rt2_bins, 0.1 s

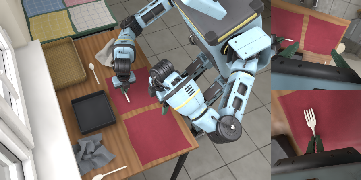R 516 -2 22, 0 0 -100, -100 2 0, 6. L 444 220 199, 0 0 -100, 0 100 0, 110. Base. Camera 769 722 1148, -23 -52 -83, -92 40 0

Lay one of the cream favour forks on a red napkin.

0 128 128 128 128 128 128 241 128 128 128 128 128 128 0 128 128 128
